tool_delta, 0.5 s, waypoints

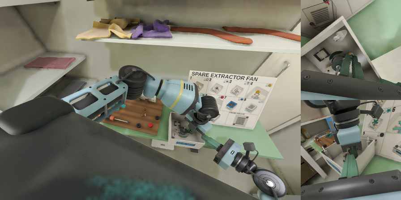R 256 468 185, -58 25 78, 80 0 60, 0. L 225 522 244, 0 100 -1, 57 0 -82, 8. Base. Camera 1418, 0 74 67, 100 0 0

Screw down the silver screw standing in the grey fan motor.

R498501500500499500500 L500500500500500556492 B500500500
